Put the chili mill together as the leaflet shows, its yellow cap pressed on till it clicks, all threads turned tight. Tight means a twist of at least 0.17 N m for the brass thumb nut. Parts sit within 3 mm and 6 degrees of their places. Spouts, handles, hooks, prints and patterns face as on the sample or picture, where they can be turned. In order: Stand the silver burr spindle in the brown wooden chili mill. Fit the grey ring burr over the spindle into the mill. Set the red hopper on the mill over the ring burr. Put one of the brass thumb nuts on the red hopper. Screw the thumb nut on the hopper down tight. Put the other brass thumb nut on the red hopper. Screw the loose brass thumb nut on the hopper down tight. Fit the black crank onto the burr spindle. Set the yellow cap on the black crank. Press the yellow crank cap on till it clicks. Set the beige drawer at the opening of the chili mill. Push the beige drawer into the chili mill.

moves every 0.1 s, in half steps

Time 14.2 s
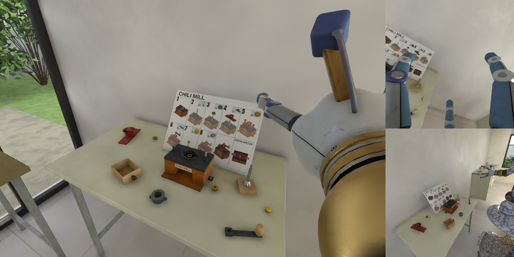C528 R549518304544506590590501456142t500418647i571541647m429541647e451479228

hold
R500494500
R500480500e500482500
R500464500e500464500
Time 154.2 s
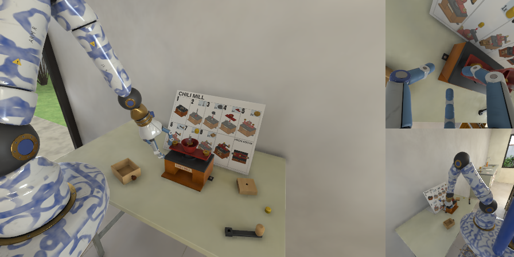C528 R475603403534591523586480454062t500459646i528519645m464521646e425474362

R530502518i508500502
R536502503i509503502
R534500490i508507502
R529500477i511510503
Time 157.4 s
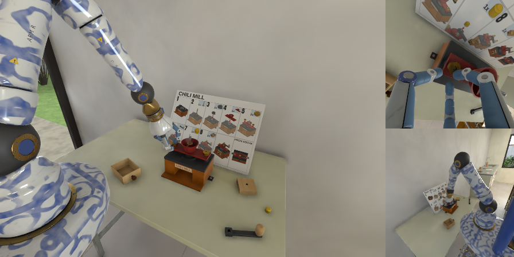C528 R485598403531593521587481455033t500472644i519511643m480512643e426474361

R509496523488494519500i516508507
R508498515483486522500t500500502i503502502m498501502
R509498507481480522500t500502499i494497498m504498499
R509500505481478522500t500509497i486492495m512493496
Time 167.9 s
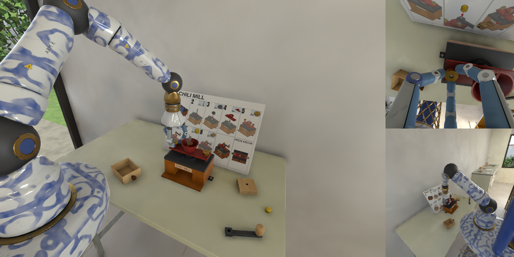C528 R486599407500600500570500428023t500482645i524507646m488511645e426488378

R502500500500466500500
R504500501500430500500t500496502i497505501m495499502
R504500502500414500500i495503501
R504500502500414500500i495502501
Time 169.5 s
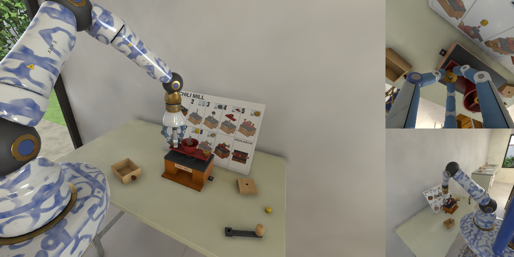C528 R487599407501600500592499460019t500483645i519504646m488511646e430487376

R496498498500536500500
R497498496500536500500i468494482m521480483
R497498496500538500500i467496482m520478483
R496498498500538500500i466497482m519477483
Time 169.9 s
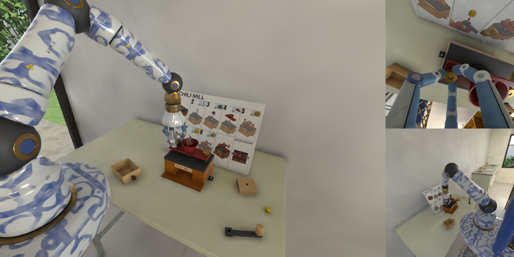C528 R487599407501600500578500438020t500484645i520503646m490513645e428488377

R496498498500534500500i465499481m517475483
R496498498500522500500
Rt501518491i465500481m516473483
Rt501519490i469491480m515474483
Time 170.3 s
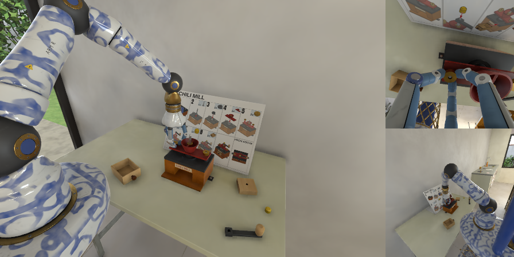C528 R487599407501600500570499429019t500482645i515511646m490512645e427488378

R494498497t501519490i471488481m515474483
Rt501514493i479491488m515484488
Rt500504498i493498497m504494497
R494496497t500499500i500501500m499500500
Rt500499500i500501500m498500500
R496498499500502502500t500498500i500501499m498500500
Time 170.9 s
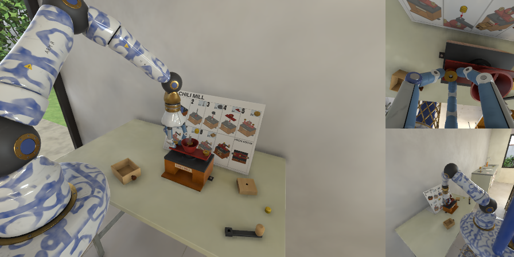C528 R487599407501600500570500428024t500481645i519513647m489514646e426488378

Rt500498500i500501499m498500500
Rt500495500i502502499m492502500
Rt500496501i503501499m491501501
Rt500496501i503500499m492500501
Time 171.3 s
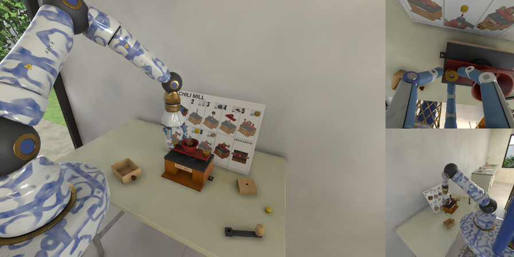C528 R486599407500600500569500428033t500476646i521514646m481514646e426488378

R500492498t500496501i505501500m494500501
R500474498t500494500m494501500
R499456496500498500500
R496440487500492500500t500497500m497501500
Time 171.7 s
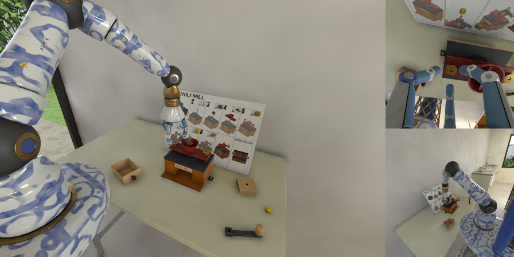C528 R486592406500600500570500429043t500470646i525515646m475515646e425486375

R498438469500480498500
R506454438498466498500
R517478415499452496500
R529502413497442492500
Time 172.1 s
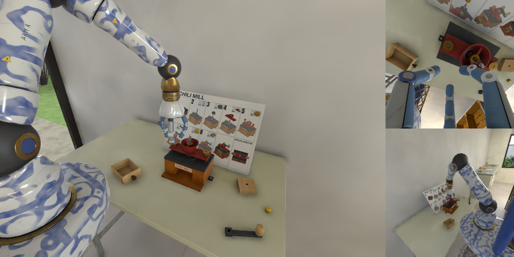C528 R489584392504600501588497452044t500470646i526515646m474515646e425476364

R536518422497436490500
R539528434495434489500
R542530443493434489500
R541528449493434489500
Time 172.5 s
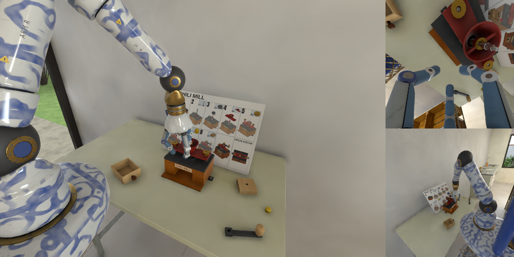C528 R498590378511599502599489500044t500470646i526515646m474515646e433473357

R541528451492434487500
R543530451492434487500
R542530453489434489500
R540528453487434490500
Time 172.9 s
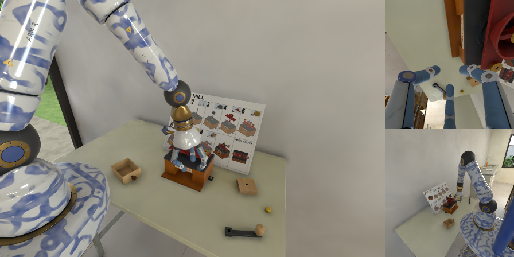C528 R507597367519598502585482549044t500470646i526515646m474515646e442473352

R539528450487432492500
R539528448487434492500
R541530447485434492500
R541530445484434496500
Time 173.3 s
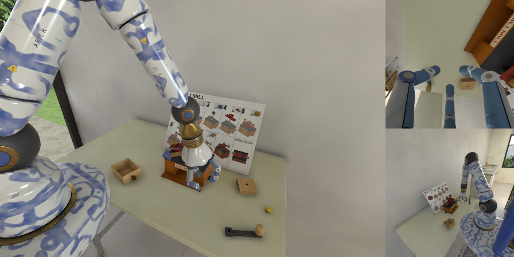C528 R516603356523597503550486585044t500470646i526515646m474515646e454475345

R542530441484434498500
R544530437484436498500
R545534433484438498500
R548536427486440498500
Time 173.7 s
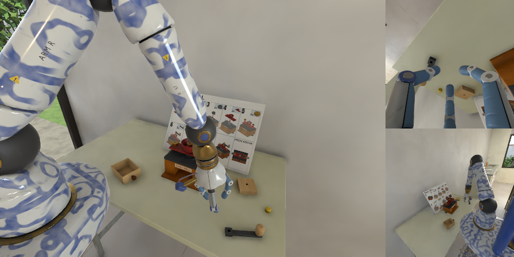C528 R526611342523597502504496600044t500470646i526515646m474515646e468479334

R548534427488446498500
R535524444492462499500
R522516467494480499500
R510508485496492498500
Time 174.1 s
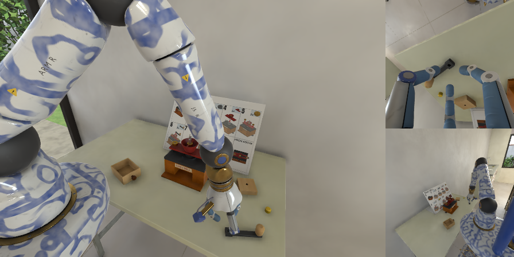C528 R534616331523597503479502598044t500470646i526515646m474515646e477485323

hold
hold
hold
hold
R508512499500500512500e516516502
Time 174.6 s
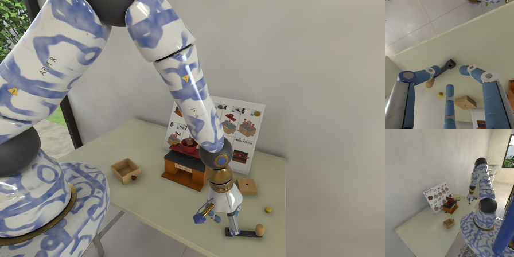C528 R534616331524597502479503598044t500470646i526515646m474515646e477485323

R516526500499502524500t500502500i498499500m502499500e536536503
R520538501498502532500t500504500i496498500m504497500e546554502
R518544500496500532500t500504500e548562502
R510540499497500520500t500501500i499499500m501499500e536550503
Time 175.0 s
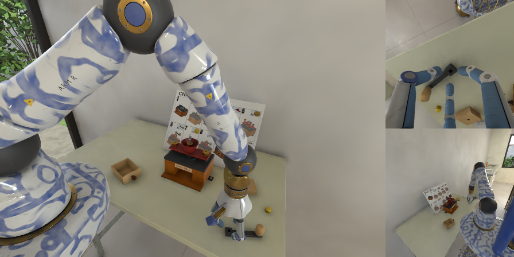C528 R536623331503600501480500598037t500473646i523514646m477513646e486495324

R504530499t500505499i494496498m506496498
R498516500t500501500i499499500m501499500
Rt500504499i495497498m506497498
Rt500510497i488493495m512493495
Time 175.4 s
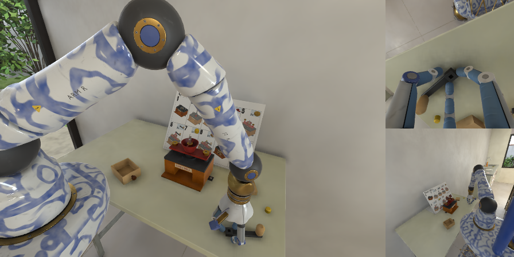C528 R537628331500600501480499598030t500476646i520511646m480511646e488499324

Rt500501500i499500500m501500500
Rt500503499i495497498m505498498
Rt500509496i488494494m512494494
Rt500513493i483490490m517490490
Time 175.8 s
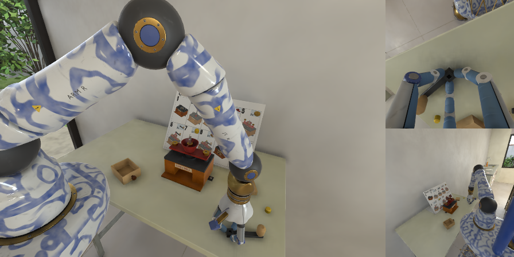C528 R537628331500600501480499598021t500481645i516508644m485509644e488499324

Rt500512494i484491491
Rt500513495i484491492m517490491
hold
hold
